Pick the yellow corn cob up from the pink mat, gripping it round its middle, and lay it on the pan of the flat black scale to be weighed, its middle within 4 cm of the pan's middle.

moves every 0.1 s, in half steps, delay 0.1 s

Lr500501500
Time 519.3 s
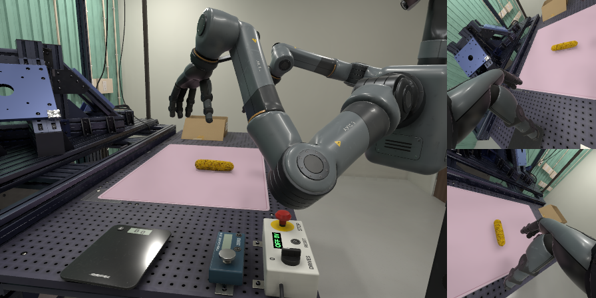C513 R534523533500600500438500578096t517487622i529606624m506607625r482607621e635486539 L482518431501600500562499422096t517513622i529394623m506393625r482393621e533533360

L502504513t500495502i499506501m500506500r501506500
L502508532500502500500t500492501i499508501r501507500
L503514554501506503500t500489503i500505502m500504501
L506518571503510503500t500496500i500502500m500502500
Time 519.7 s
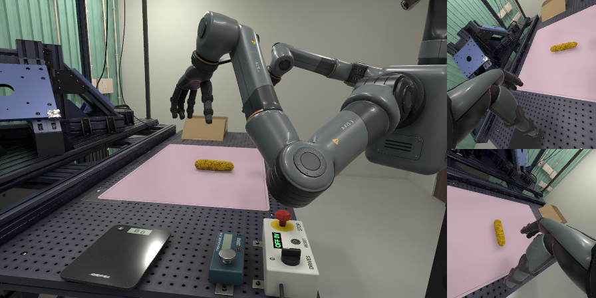C513 R534523533500600500438500578096t517487622i529606624m506607625r482607621e635486539 L483519435501600500561499421090t517507623i528401625m506398625r483399621e532532361

L508524585503514503500t500498500i500503500m500505500r500504500
L509528595503518505500i500503499m500504499
L508530604504518506500m500503500
L508530606505518504500
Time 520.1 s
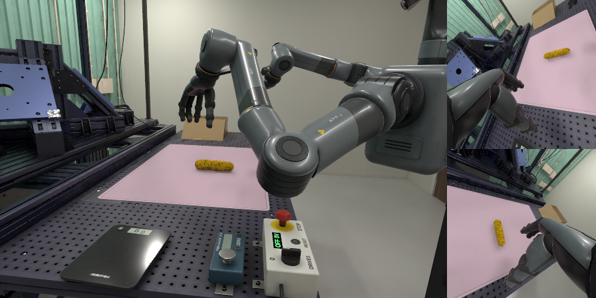C513 R534523533500600500438500578096t517487622i529606624m506607625r482607621e635486539 L484525455498600501552502415083t517503624i528405626m506402624r483403621e527529365

L508532606505518504500t500494501i500498500m500502500
L508534606506520506500t499500500i500501500m500501500
L509534606506520506500t500501500i500501500
L509534606506518506500
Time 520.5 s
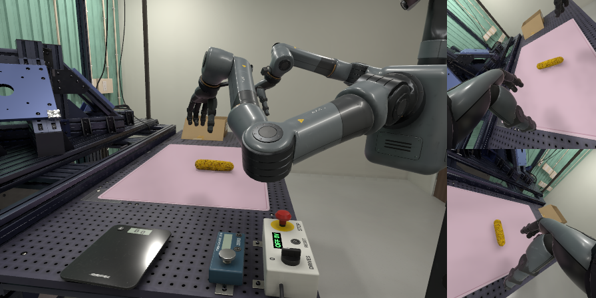C513 R534523533500600500438500578096t517487622i529606624m506607625r482607621e635486539 L486532478495600504539506408081t517501624i528404625m506404625r483403621e521526375

L508534606505518504500
L508536606505518504500
L508538606506520506500
L508540606506520506500
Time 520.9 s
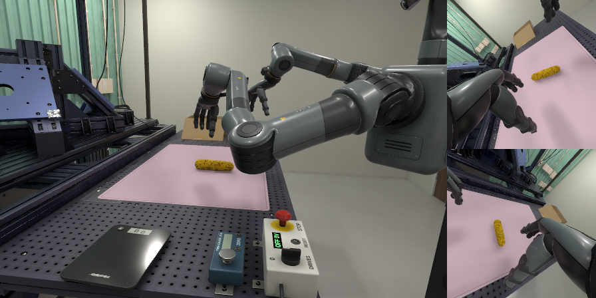C513 R534523533500600500438500578096t517487622i529606624m506607625r482607621e635486539 L488540501493599507526509404083t517503624i528403625m506404625r483403621e516528391

L508540604506518506500
L508542604504518506500
L509544602504520506500
L509546602506518506500
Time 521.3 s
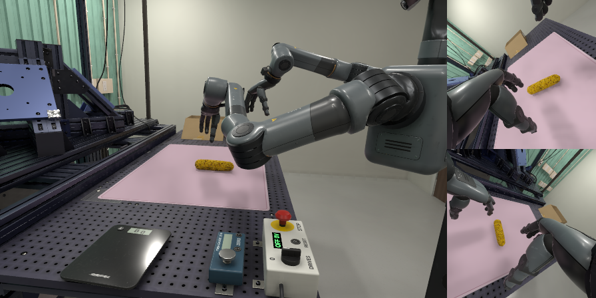C513 R534523533500600500438500578096t517487622i529606624m506607625r482607621e635486539 L490549523491599511512512401083t517503624i528403625m506404625r483403621e516531409

L508550599507518504500
L509552595505518504500
L507552587504518506500
L506552578504516506500
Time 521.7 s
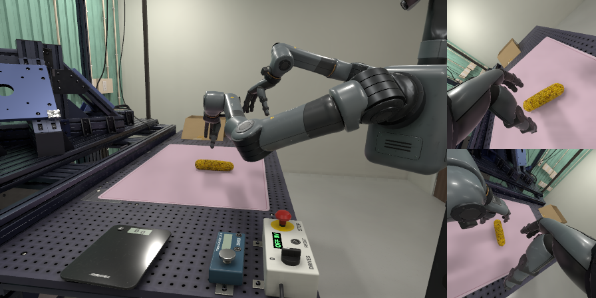C513 R534523533500600500438500578096t517487622i529606624m506607625r482607621e635486539 L491560544490598515497515401083t517503624i528403625m506404625r483403621e520532427

L506548565505512504500
L505544554503510503500
L503540541503508503500
L503536530
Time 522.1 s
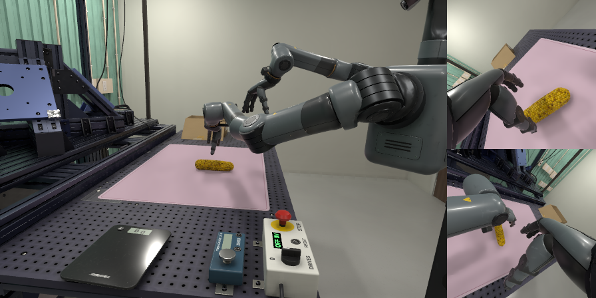C513 R534523533500600500438500578096t517487622i529606624m506607625r482607621e635486539 L493570558489598518488517402083t517503624i528403625m506404625r483403621e526530442

L503524518
L502510507
hold
hold
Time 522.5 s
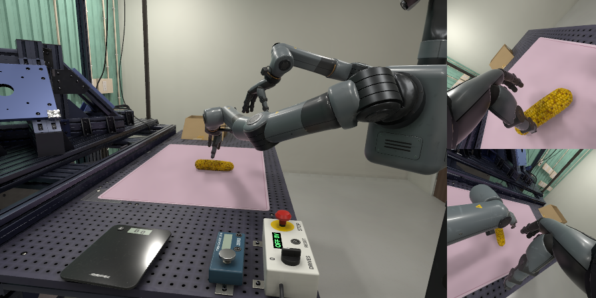C513 R534523533500600500438500578096t517487622i529606624m506607625r482607621e635486539 L493574561489597519487518402083t517503624i528403625m506404625r483403621e529529447

L500502500i500501500r500501500
L503516499t500496500i500505500m500505500r500505500
L506534496
L504546495i500505500m500505500r500505500
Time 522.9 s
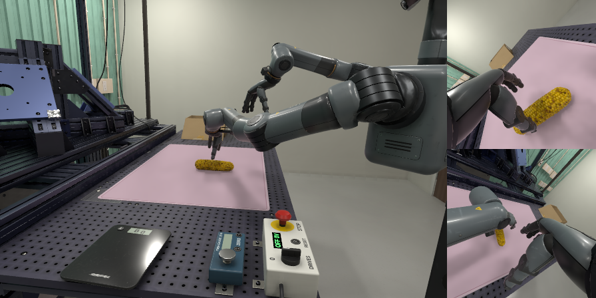C513 R534523533500600500438500578096t517487622i529606624m506607625r482607621e635486539 L493576561489597519487518402078t517501624i528406625m506406625r483406621e529530447

L504552495t500497500i500505500m500505500r500505500
L504548499t500497500i500505500m500505500r500505500
L501542498t500497500i500505500m500505500r500505500
L500532500t500497500i500505500m500505500r500505500
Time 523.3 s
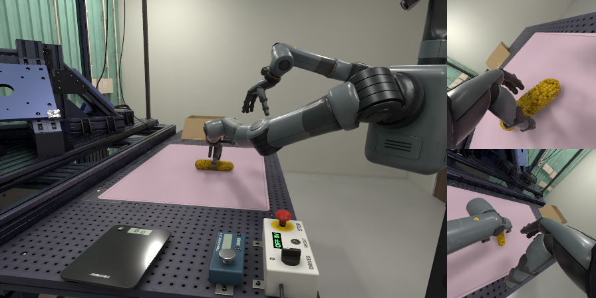C513 R534523533500600500438500578096t517487622i529606624m506607625r482607621e635486539 L494587560489597519487518403068t517497624i527412625m506412625r484412621e532533447

L500524500t500497500i500505500m500505500r500505500
L500512500t500497500i500505500m500505500r500505500
Lt500497500i500505500m500505500r500505500
Lt500497500i500505500m500505500r500505500
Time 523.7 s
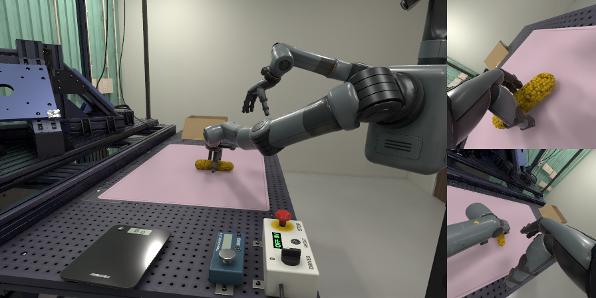C513 R534523533500600500438500578096t517487622i529606624m506607625r482607621e635486539 L494591560489597520487518403059t517494624i527418625m506418625r484418621e534534449

Lt499497500i500505500m500505500r500505500
Lt499496500i500505500m500505500r500505500
Lt500496500i500505500m500505500r500505500
Lt500496500i500505500m500505500r500505500
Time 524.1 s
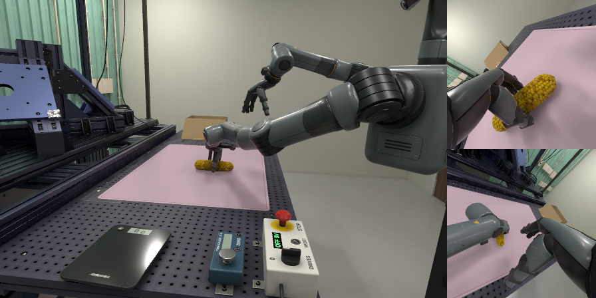C513 R534523533500600500438500578096t517487622i529606624m506607625r482607621e635486539 L494591560489597520487518403049t517490624i526424625m506424625r485424621e534534449

Lt500501500i500505500m500505500r500505500
Lt500499500i500501500m500501500r500501500
Lt500490499i500503499m500501499r500501500
Lt501480498i500507499m500503499r500502500
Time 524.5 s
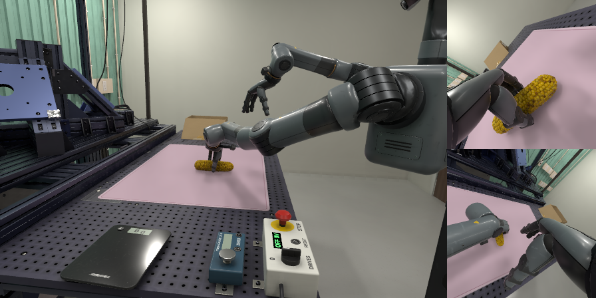C513 R534523533500600500438500578096t517487622i529606624m506607625r482607621e635486539 L494591560489597520487518403047t517491624i526428625m506427625r485427621e534534449

Lt502475496i499511497m500506498r500503499
L502496501r500504499
L502484501t502476496i499514497m500509498
L502468501t501476496
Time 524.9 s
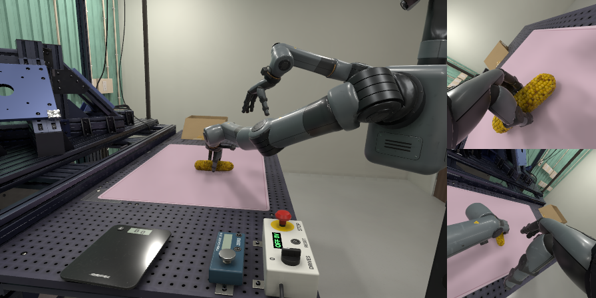C513 R534524533500600500438500578096t517487622i529606624m506607625r482607621e635486539 L494591560489597519487518402043t517487624i526428624m506427624r485427621e533534449

L500448500
L501432498
L501430498
L500442500
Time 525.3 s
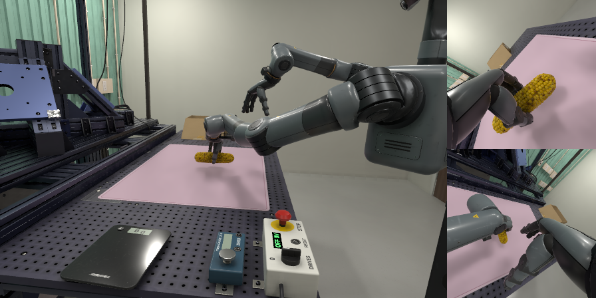C513 R534524533500600500438500578096t517487622i529606624m506607625r482607621e635486539 L494580560489597520487518403043t517487624i526428625m506427625r485427621e531533446

L500464500500502500500
hold
hold
hold
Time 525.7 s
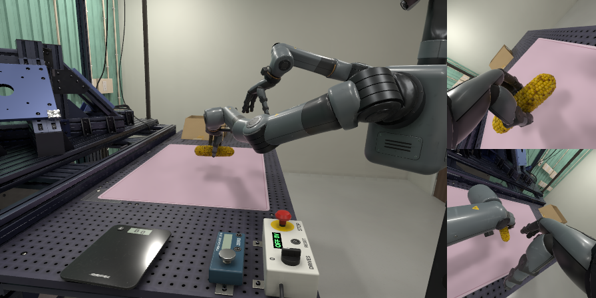C513 R534524533500600500438500578096t517487622i529606624m506607625r482607621e635486539 L494574560489597520486518403043t517488624i526428625m506427625r485427621e529531445

L496494480500498500500
L490490459500494500500
L483488437498488499500
L479486424498484499500
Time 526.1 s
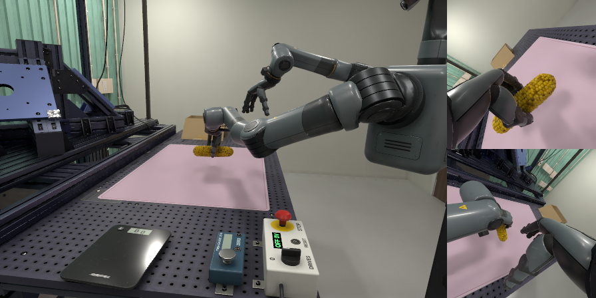C513 R534524533500600500438500578096t517487622i529606624m506607625r482607621e635486539 L492573554488597519489518402043t517487624i526428625m506427625r485427621e527533441

L473486409496480499500e472518411
L471486402497476497500e476514406
L470486398497474497500
L470486393497474497500
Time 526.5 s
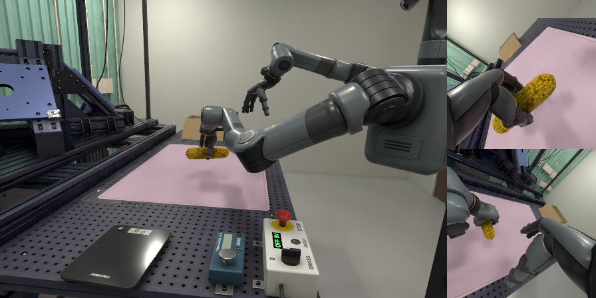C513 R534524533500600500438500578096t517487622i529606624m506607625r482607621e635486539 L486570534487598515506516401043t517488624i526428625m506427625r485427621e521538422

L468488393497474497500
L467490395494474498500
L469492395494474498500
L469494395497472497500
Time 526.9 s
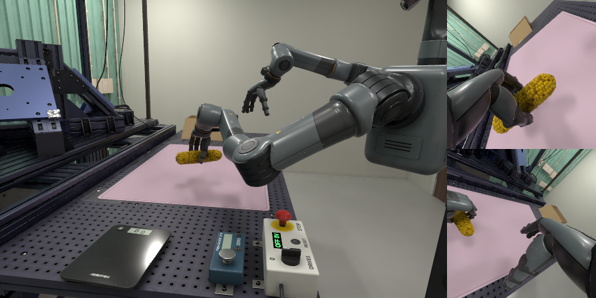C513 R534523533500600500438500578096t517487622i529606624m506607625r482607621e635486539 L479568511485598510525514404043t517488624i526428625m506427625r485427621e520539402

L468496393497472497500
L468496393494474498500
L468496393494474498500
L467498395497472497500
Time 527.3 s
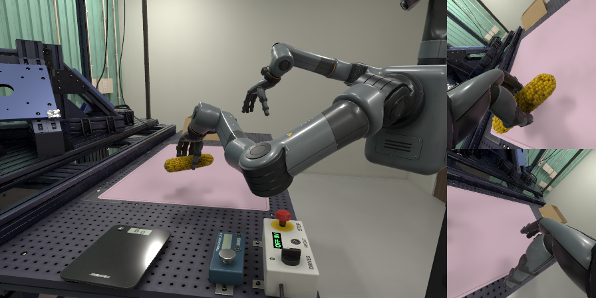C513 R534523533500600500438500578096t517487622i529606624m506607625r482607621e635486539 L472567488485599505544511411043t517488624i526428625m506427625r485427621e522537384

L467498395497472497500
L465498394494472498500
L466498392494474498500
L468500393497474497500
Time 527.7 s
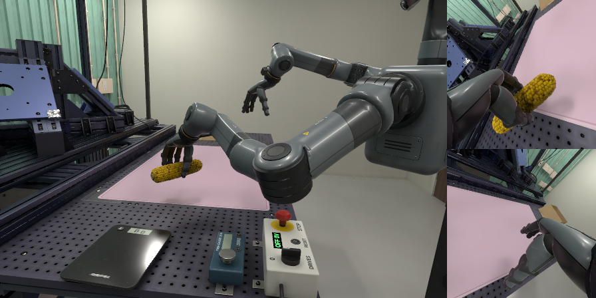C513 R534523533500600500438500578096t517487622i529606624m506607625r482607621e635486539 L464567465487599500562508422043t517487624i526428625m506427625r485427621e527534369

L468500393497472497500
L465498394494472498500
L465498394494472498500
L466498392496472499500
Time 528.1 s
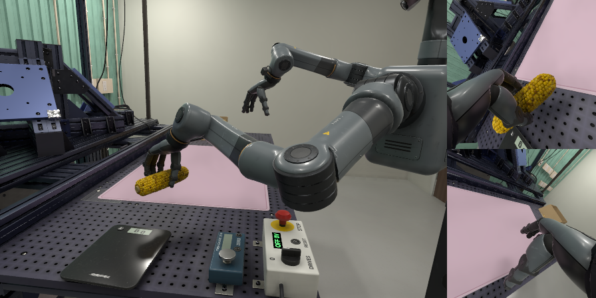C513 R534523533500600500438500578096t517487622i529606624m506607625r482607621e635486539 L457567442489599495576505435043t517487624i526428625m506427625r485427621e534532358

L468500393496472499500
L467500395495474496500
L467502395495474496500
L468508397496474499500
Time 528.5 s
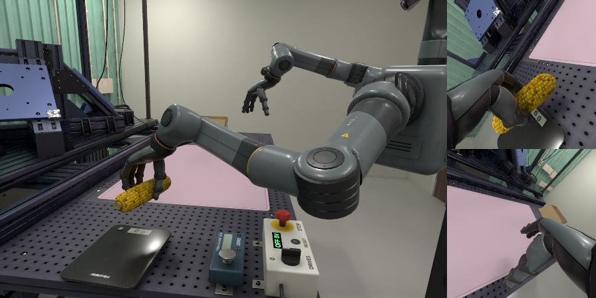C513 R534523533500600500438500578096t517487622i529606624m506607625r482607621e635486539 L450567419493599491588502452043t517487624i526428625m506427625r485427621e540532352

L472516407496476499500e518498485
L475524416496478499500e512496489
L479532430496484499500
R502500501 L483540444498490499500
